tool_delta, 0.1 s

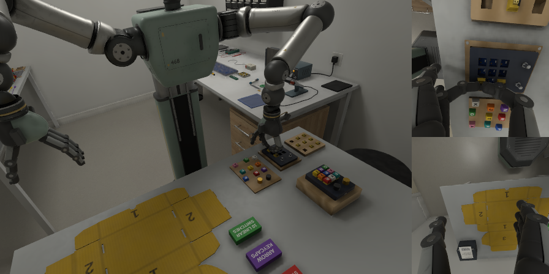R -430 341 428, 0 100 0, 89 0 46, 126, tips 0 -75 145, 23 74 147, 0 74 147, -23 74 147. L 192 577 719, 0 100 -1, 47 -1 -88, 0, tips 0 10 129, 23 -78 145, 0 -7 130, -23 -78 145. Base. Camera 603, -6 56 82, 99 10 0

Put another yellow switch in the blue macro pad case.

R500500500500500500500 L500500495500500500502t500500500i500499500m500499500r500500500 B500500500
